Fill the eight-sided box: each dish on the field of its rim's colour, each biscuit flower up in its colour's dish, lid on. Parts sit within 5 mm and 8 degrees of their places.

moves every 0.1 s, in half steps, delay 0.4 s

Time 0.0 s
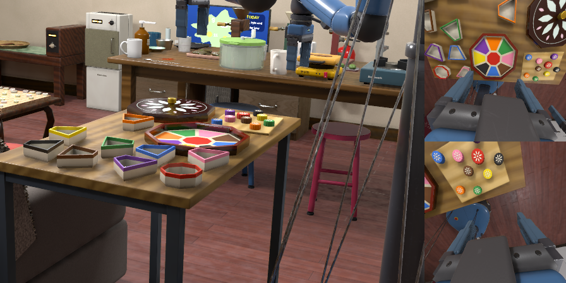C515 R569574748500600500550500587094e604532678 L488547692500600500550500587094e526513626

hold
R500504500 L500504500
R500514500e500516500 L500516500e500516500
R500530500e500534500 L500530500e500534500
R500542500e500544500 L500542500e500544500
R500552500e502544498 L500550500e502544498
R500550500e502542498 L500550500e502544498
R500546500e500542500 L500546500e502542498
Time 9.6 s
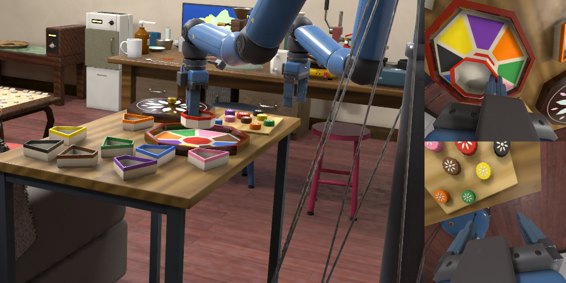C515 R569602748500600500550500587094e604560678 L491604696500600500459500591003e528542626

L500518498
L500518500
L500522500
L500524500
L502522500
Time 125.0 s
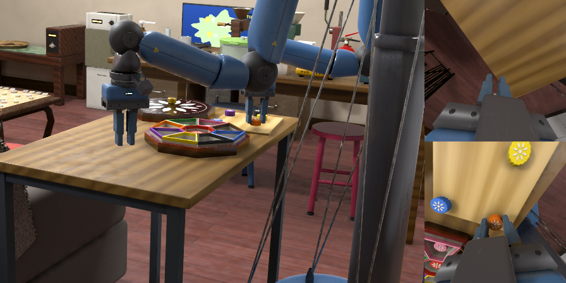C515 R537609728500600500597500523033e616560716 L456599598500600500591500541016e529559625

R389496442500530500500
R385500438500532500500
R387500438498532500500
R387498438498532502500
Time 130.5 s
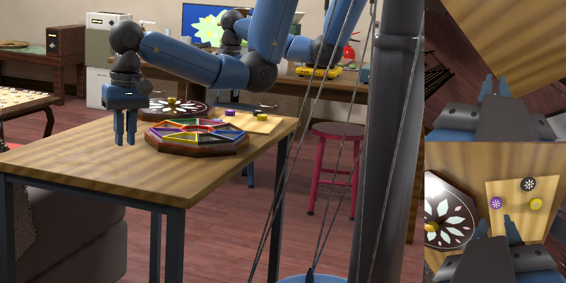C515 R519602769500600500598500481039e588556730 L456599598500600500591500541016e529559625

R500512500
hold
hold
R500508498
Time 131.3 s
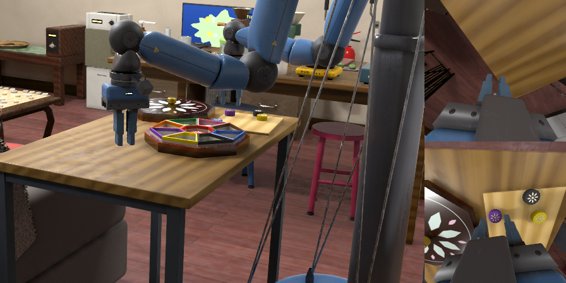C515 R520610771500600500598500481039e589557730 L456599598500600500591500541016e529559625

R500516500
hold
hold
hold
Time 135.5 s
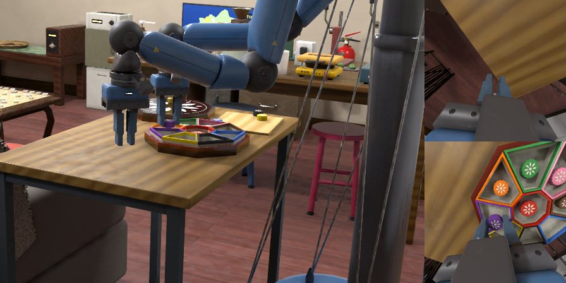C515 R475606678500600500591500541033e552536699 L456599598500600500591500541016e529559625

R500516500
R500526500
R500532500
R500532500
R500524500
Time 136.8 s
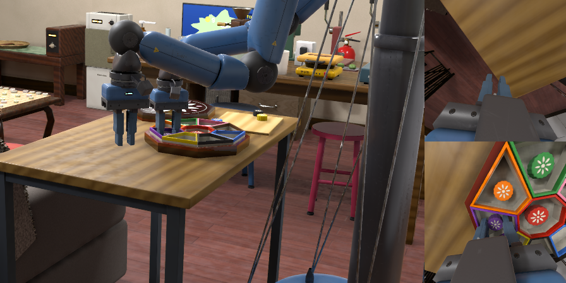C515 R475616678500600500591500541033e549533699 L456599598500600500591500541016e529559625

R500496500
R500490500
R502480502
R500460500
R500444500
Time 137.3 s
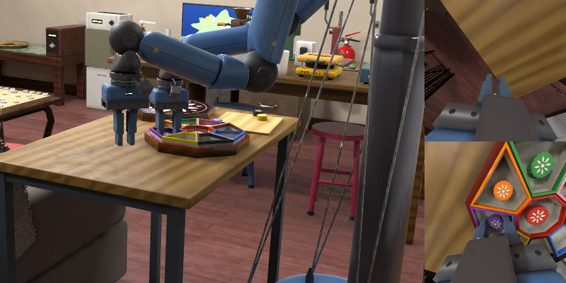C515 R475615678500600500591500541039e549534699 L456599598500600500591500541016e529559625

R502444500
R502458500
R500476500
hold
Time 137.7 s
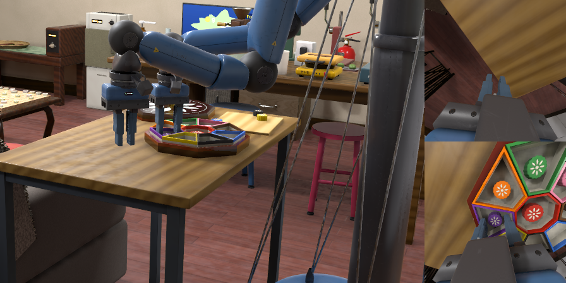C515 R475607678500600500591500541039e551536699 L456599598500600500591500541016e529559625

hold
hold
hold
R500498500 B500500504
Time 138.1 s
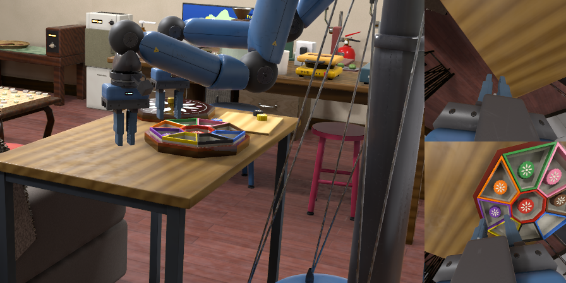C515 R475601678500600500591500541039e552537700 L456599598500600500591500541016e529559625

B498500516
B496499533
B495499548
R502498496500500500500 B494499559
B493499564
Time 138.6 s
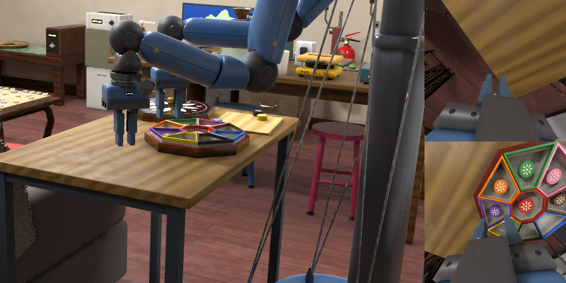C515 R475601675500600500591500542039e551537699 L458599595500600500590500543016e530559624

B492499564
B493499559
B495499548
B497499533
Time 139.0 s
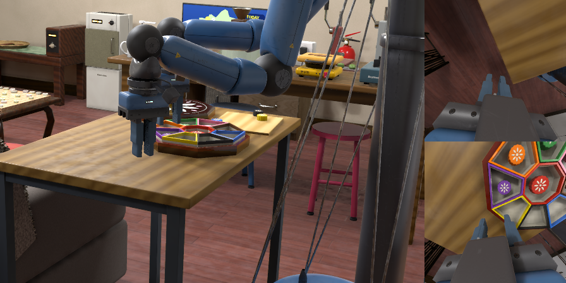C515 R477601654500600500582500557039e548537690 L473599571500600500582500557016e539559612

B498500517
hold
hold
hold
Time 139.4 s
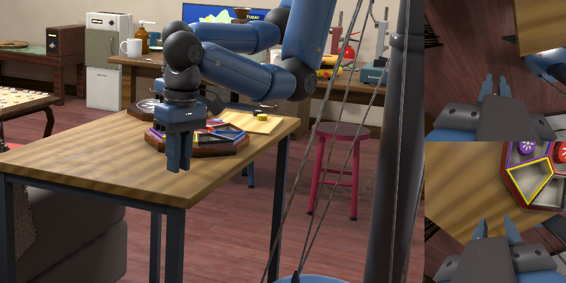C515 R482601635500600500573500569039e547537681 L491599553500600501572500569016e550559603

hold
hold
R503500508500498500500
R506500519500494500500
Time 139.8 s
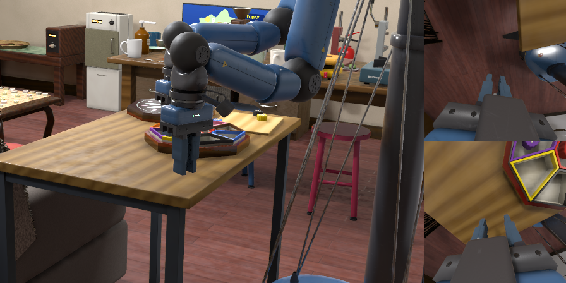C515 R482601634500600500572500569039e547537681 L491599552500600500572500570016e550559603

R513500545500484500500
R518500572500472500500
R525500596500464500500
R530500607500462500500
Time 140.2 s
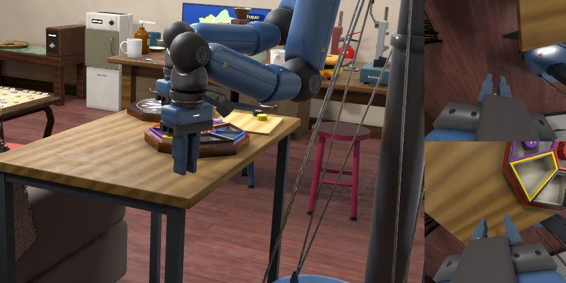C515 R483601637500600500569500572039e548538682 L491599552500600500572500570016e550559603

R532500611502460500500
R530500611502458500500
R530502611502458498500
R530502611502458498500
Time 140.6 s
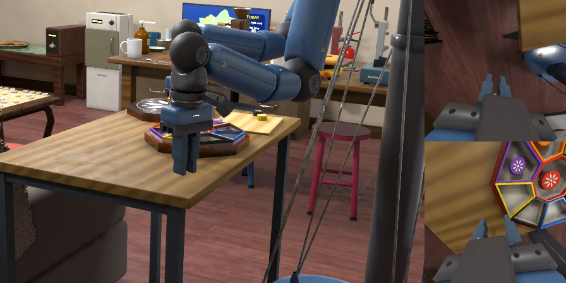C515 R488601655499600499551501586039e557549695 L491599552500600500572500570016e550559603

R529500614500458500500
R529500614500458500500
R531500613502458500500
R531500613502460500500
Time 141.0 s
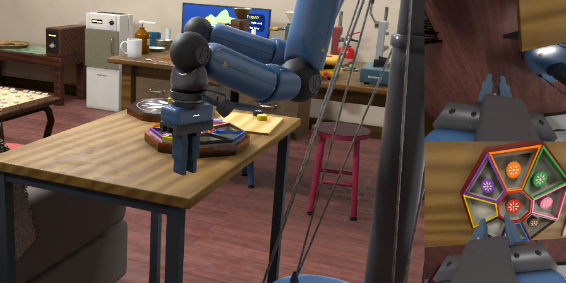C515 R494601680500600500521500598039e568555707 L491599552500600500572500570016e550559603

R530502611502460500500
R528502612502458500500
R528500610502460500500
R527500604502462500500
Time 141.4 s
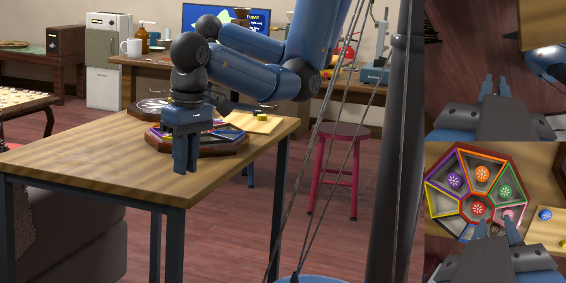C515 R502601708500600499486501599039e579559715 L491599552500600500572500570016e550559603

R521504582502470500500
R514510557502480500500
R507526529502490500500
R501542510
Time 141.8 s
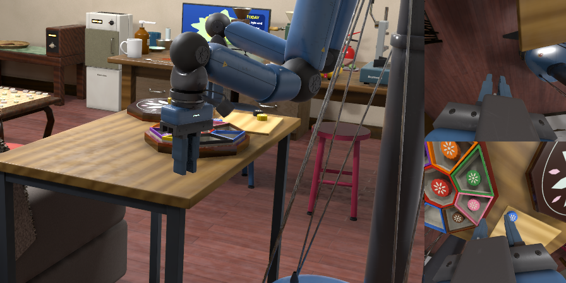C515 R507601728499600499460501592039e585560719 L491599552500600500572500570016e550559603

R500538502
R500524500
R500512500
hold
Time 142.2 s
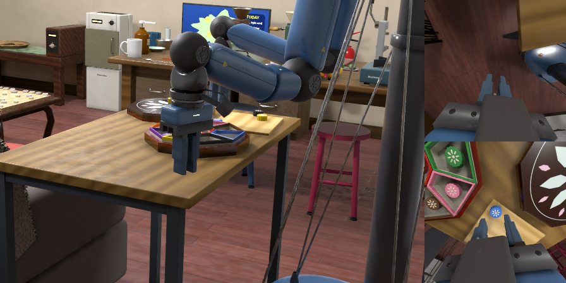C515 R509608736500600500452500588039e587560719 L491599552500600500572500570016e550559603

hold
hold
hold
R498508500500498500500
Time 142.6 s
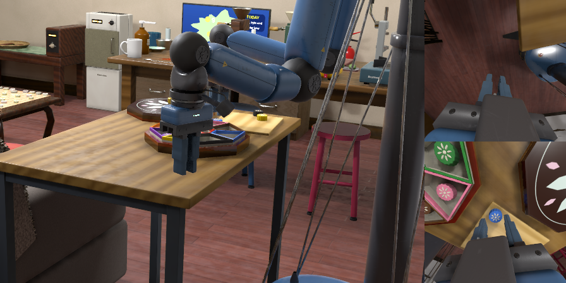C515 R509610736500600500452500588039e587560719 L491599552500600500572500570016e550559603

R498516500
R498524500
R500528500
R500524500
R500516500
hold
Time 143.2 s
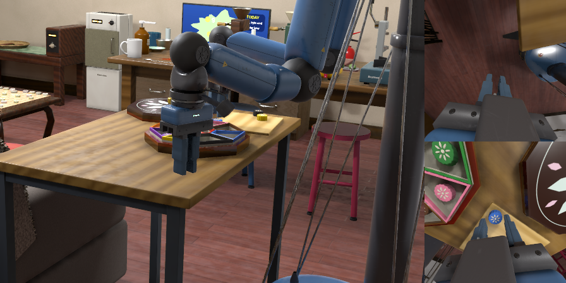C515 R509612736500600500451500587039e587560719 L491599552500600500572500570016e550559603

hold
R500500500
hold
hold
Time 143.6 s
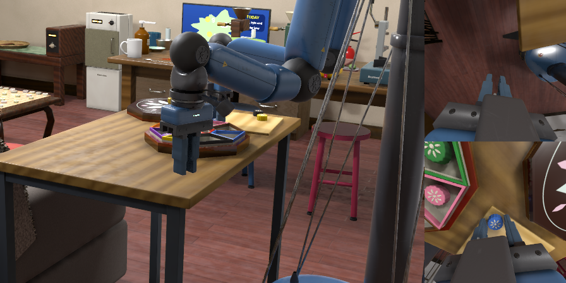C515 R509617736500600500451500587039e587560719 L491599552500600500572500570016e550559603

hold
R500498500500500500493
hold
R500500500
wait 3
R502494500
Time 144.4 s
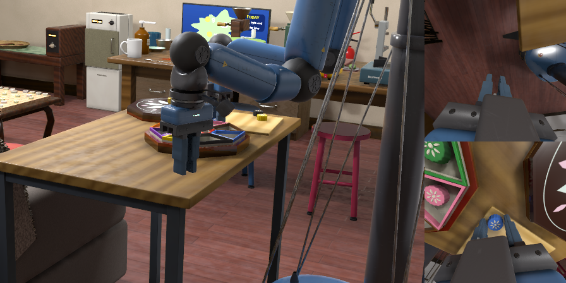C515 R509617736500600500451500587039e587560719 L491599552500600500572500570016e550559603

R502486500
R500470498
R499450494500498498500
R503442475500490500500
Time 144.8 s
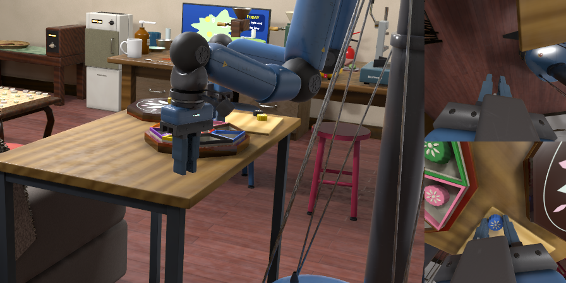C515 R509617736500600500451500587033e587560719 L491599552500600500572500570016e550559603

R506448447500480500500
R509466415500470500500
R512484390500462500500
R515496376500458498500
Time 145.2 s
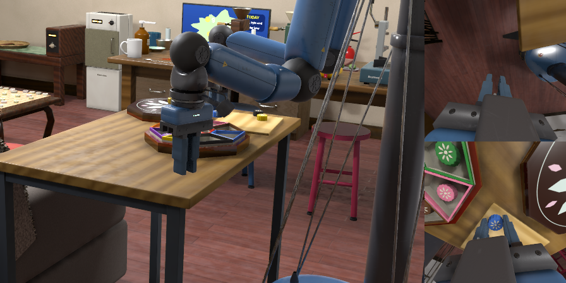C515 R509607734500600500448500586033e587560719 L491599552500600500572500570016e550559603

R514500372498456498500
R514502372498456500500
R513502376498456500500
R511500394498462500500
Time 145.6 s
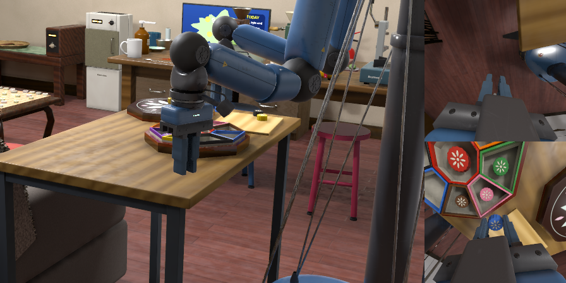C515 R512603711500600501427500569033e590560717 L491599552500600500572500570016e550559603

R509500421498472500500
R505504451498482500500
R502512478
R499516494
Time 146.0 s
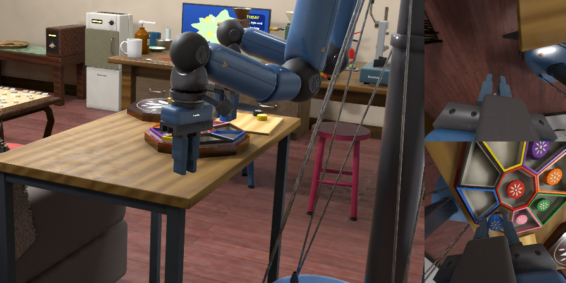C515 R515603685500600501410500543033e588560714 L491599552500600500572500570016e550559603

R500514500
R500508500
hold
hold
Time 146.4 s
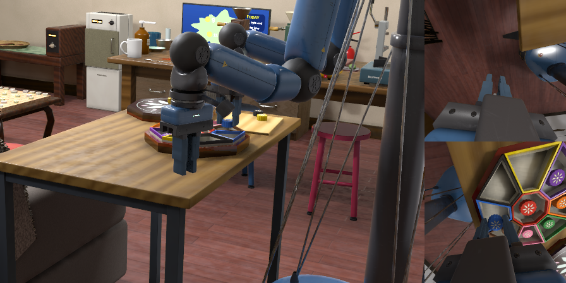C515 R516605679500600500406500535033e587560712 L491599552500600500572500570016e550559603

R500508500
R500516500
R500526500500498500500
R500534498
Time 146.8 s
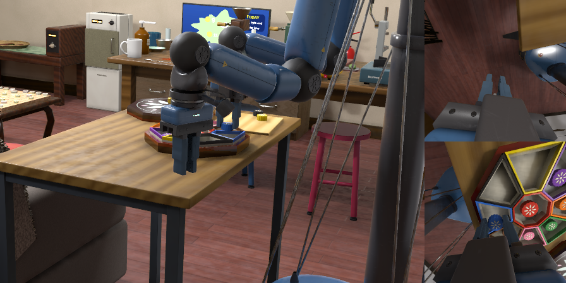C515 R515606678500600500406500535033e587560712 L491599552500600500572500570016e550559603

R502532500
R502524500
R500516500
R500508500
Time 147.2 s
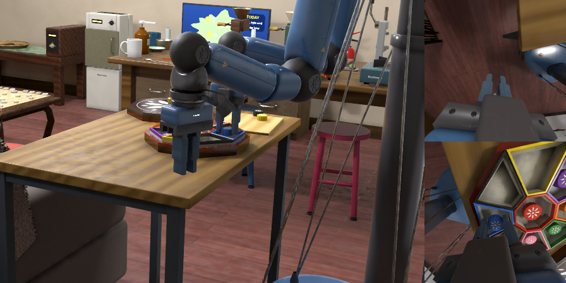C515 R515612678500600500406500535033e587560713 L491599552500600500572500570016e550559603

hold
R500502500
hold
hold
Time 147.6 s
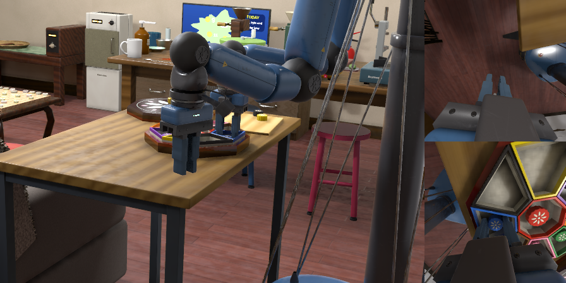C515 R516616678500600500406500535033e588560713 L491599552500600500572500570016e550559603

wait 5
R500500500500500500506
R500498500
R500496500
R500496500
R500490500
R500480500
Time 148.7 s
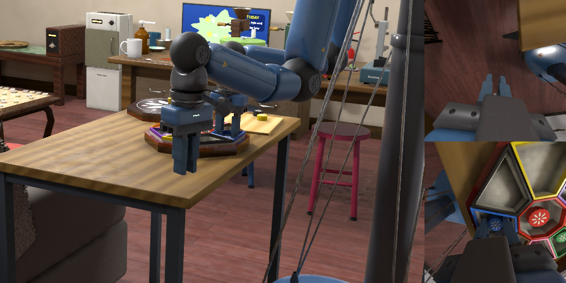C515 R515616678500600500406500535035e588560713 L491599552500600500572500570016e550559603

R500460500
R503444506500502500500
R507444525500506500500
R513458549502508498500
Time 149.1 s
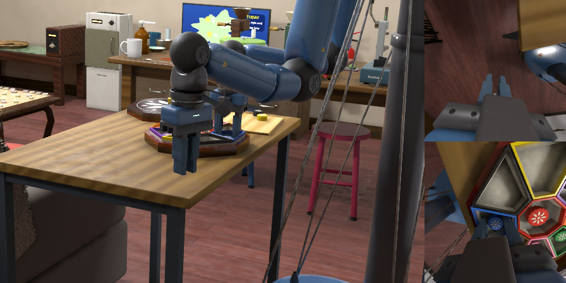C515 R516614678500600500406500535039e587560713 L491599552500600500572500570016e550559603

R522476576502514498500
R529492597500518500500
R532500609500520500500
R534500611500520500500
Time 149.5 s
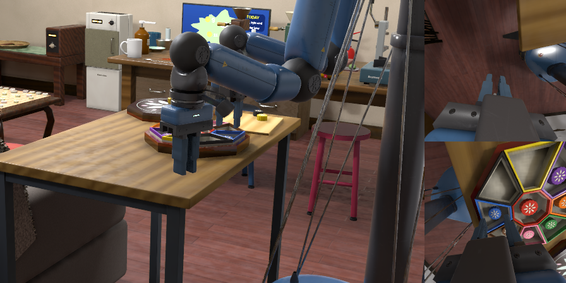C515 R516603682500600500407500537039e589560714 L491599552500600500572500570016e550559603

R534500613502520500500
R533500613502520500500
R530500611502520500500
R533502613502520500500
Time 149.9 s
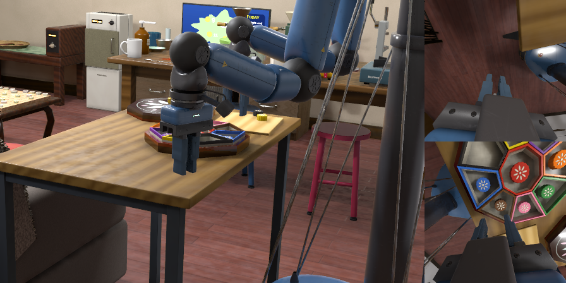C515 R523601703500600499413501549039e600560718 L491599552500600500572500570016e550559603

R533502613502520500500
R533500613502522500500
R533500613504522500500
R533502615504520500500
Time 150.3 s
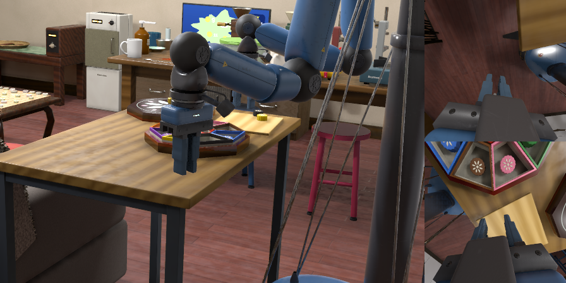C515 R530601728500600499421501562039e607560715 L491599552500600500572500570016e550559603

R531500613502520500500
R529500603502518500500
R523504582502514500500
R516510559502510498500
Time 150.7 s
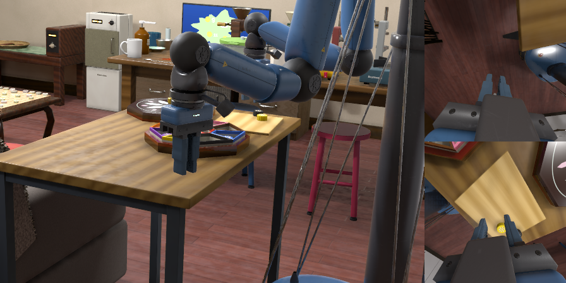C515 R537601752500600500432500574039e603560713 L491599552500600500572500570016e550559603

R507526531502506498500
R501540512
R500538502
R500524500
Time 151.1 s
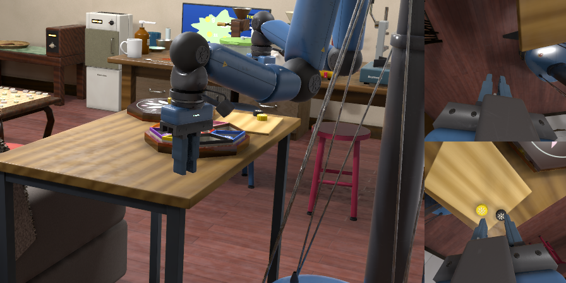C515 R543602772500600499442500581039e597561717 L491599552500600500572500570016e550559603

R500512500
hold
hold
hold
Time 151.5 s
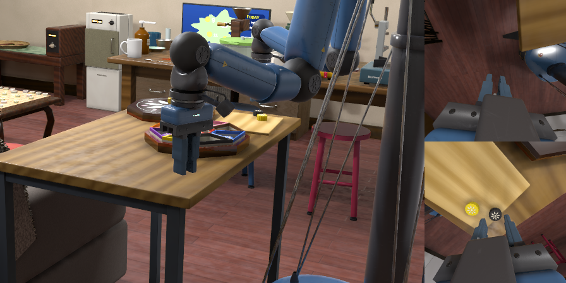C515 R543609775501600500443501582039e597561717 L491599552500600500572500570016e550559603

R500508500
R500516500
R500524500
R500528500
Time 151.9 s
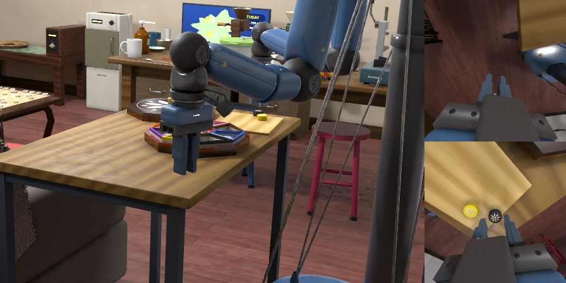C515 R543610775501600500443500582039e597561717 L491599552500600500572500570016e550559603

R500524500
R500516500
R500508500
hold
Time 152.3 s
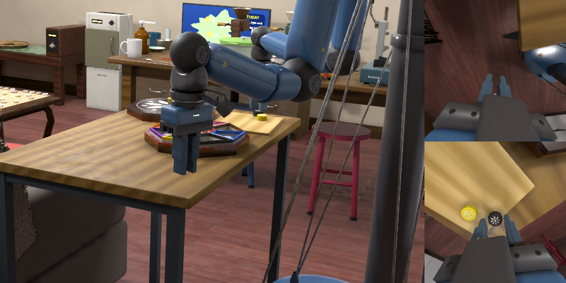C515 R543615775501600500443500582039e597561716 L491599552500600500572500570016e550559603

hold
R502498500500500502493
hold
R500500500500500500500
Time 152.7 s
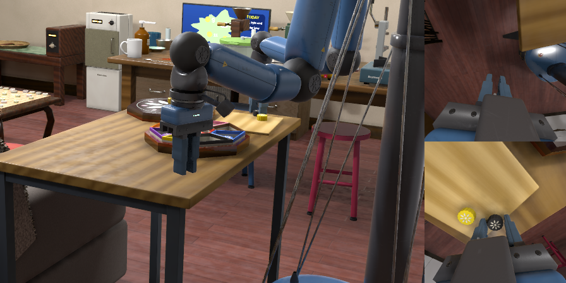C515 R543617775501600500443500582039e597560716 L491599552500600500572500570016e550559603

hold
hold
hold
R500498500
R500490500
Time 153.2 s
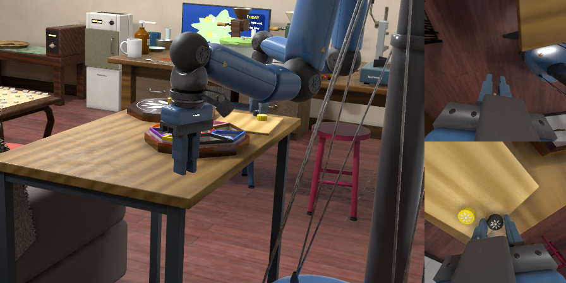C515 R543617775500600500443500582035e597560716 L491599552500600500572500570016e550559603

R500480500
R500460496
R495442489
R486444463500502500500
R477456434500504500500
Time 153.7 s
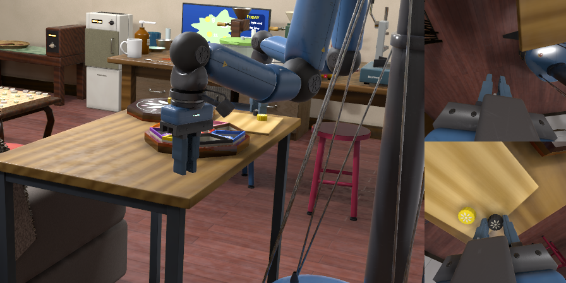C515 R543616775500600500443500582033e597560716 L491599552500600500572500570016e550559603

R467476405500504500500
R457492386498506500500
R455500380498506500500
R454502378498506500500
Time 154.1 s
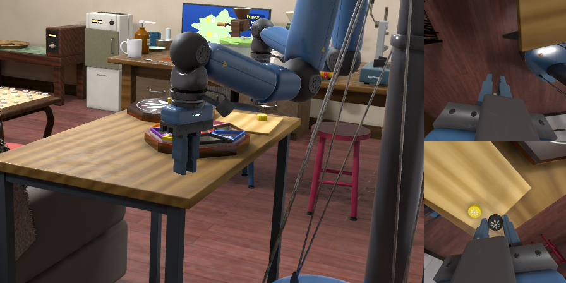C515 R541605769500600501444499583033e599560715 L491599552500600500572500570016e550559603

R454502376498506500500
R454502376498506500500
R454500378498506500500
R454500376498506500500
